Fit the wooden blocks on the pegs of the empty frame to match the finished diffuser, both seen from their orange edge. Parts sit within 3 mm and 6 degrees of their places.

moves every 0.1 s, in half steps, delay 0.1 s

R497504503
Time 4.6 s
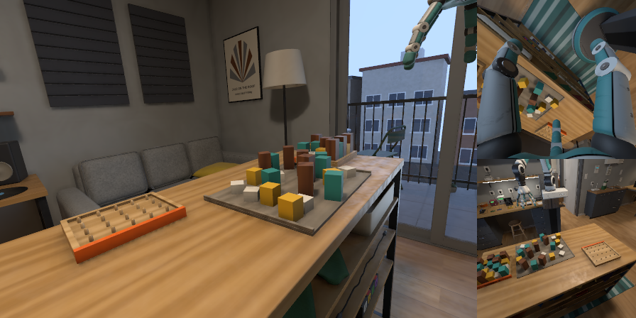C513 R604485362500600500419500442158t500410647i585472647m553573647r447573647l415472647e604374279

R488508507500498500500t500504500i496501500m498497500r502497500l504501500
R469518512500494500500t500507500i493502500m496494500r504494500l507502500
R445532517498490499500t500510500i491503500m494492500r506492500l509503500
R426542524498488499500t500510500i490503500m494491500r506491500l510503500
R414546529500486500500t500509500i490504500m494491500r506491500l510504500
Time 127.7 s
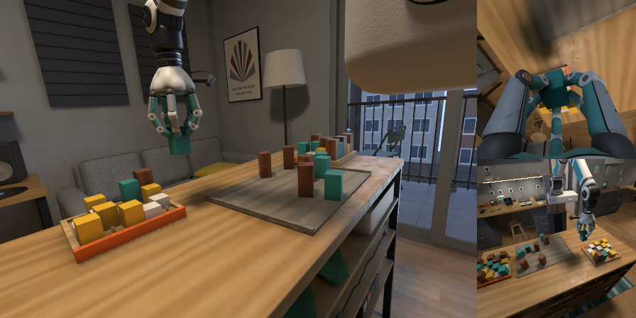C513 R456513387500600501452501412038t500474646i526493646m516521645r484522646l473492647e519399325

R454562449
R483586480
R501586498
R506568502m489495496
R504540499
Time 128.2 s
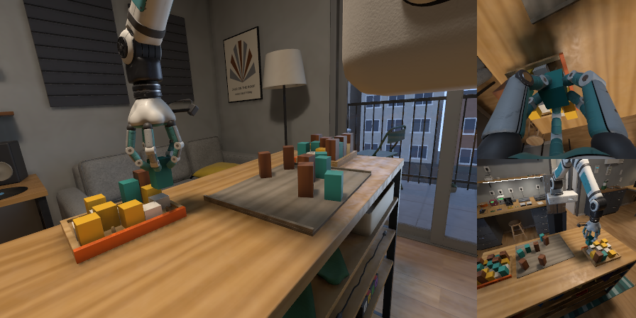C513 R450533380500600501453501412038t500474646i526492646m516521645r484522646l473491647e511408327

R502516499
R502502499
hold
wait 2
R504502501
R506502502t500511495i486497494m490496496
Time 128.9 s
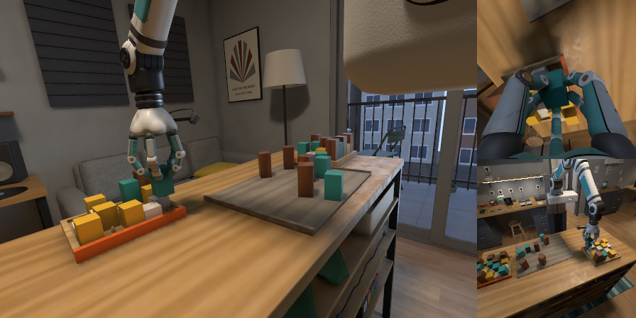C513 R450535380500600501453501412038t500474646i526492646m516522646r484522646l473491647e510409327

R506500502
hold
hold
R502502499
R504510499501496502500
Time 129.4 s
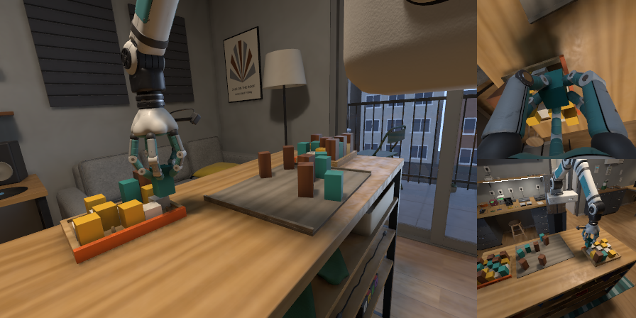C513 R450535380500600501453501412038t500474646i526492646m516522646r484522646l473491647e510409328

R506520500501494502500
R506528500501496502500
R504528501i486496495l518504492
R502524499
R502520499
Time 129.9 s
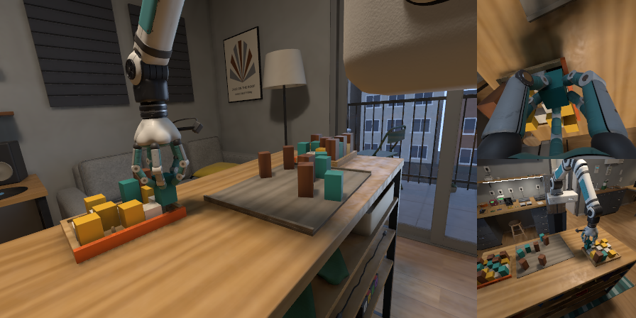C513 R451541381498600502455501411038t500474646i526492646m516522646r484522646l473491647e509412329

R502520499
R500518500
R500518500m489497497r508487493
R502518501
hold
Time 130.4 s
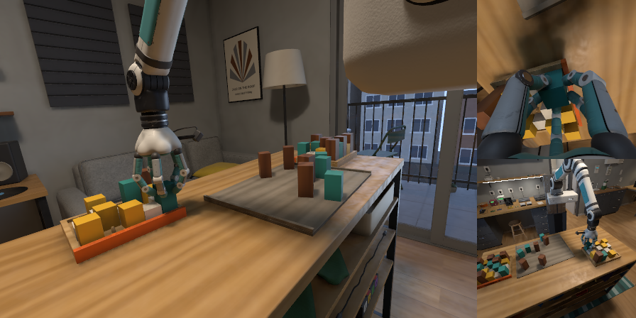C513 R450546381498600502455501411038t500474646i526492646m516522646r484522646l473491647e508416330

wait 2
Rt500508496i491500496m494497497r506490495l514503494
Rt500503499i496499499m497499499r502497499l505501498
R502500499t500499500i500499500m500501500r500501500l499500500
Ri501499500
R504498499t500499500m500501500r500501500
R504492499t500499500i501499500m500501500l500500499
R502468501t500497500i503498500m502503500r498502500l498499500
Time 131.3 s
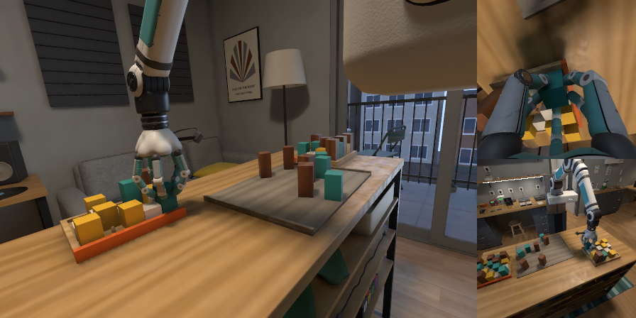C513 R451546381498600502455501411042t500472647i528492646m517523646r483524646l471491647e508415330

R506442500t500493500i507497500m504507500r495506500l494498500
R533422501498502499500t500490500i509496500m506509500r494508500l491497500
R565418504498506499500m504506500r496506500l493498499
R598442507500510500500l497499499
R624472511500512500500r499501500
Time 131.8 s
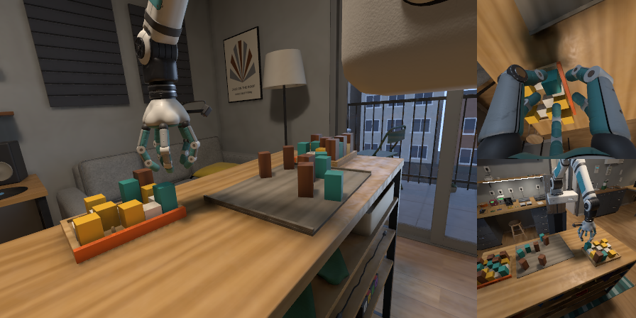C513 R463528382498600502451501413061t500461647i537488646m522531646r478531647l463488646e519399326

R634492511499514498500
R634500511499514498500
R635502509499514498500
R635502509499514498500
R634502511501514498500
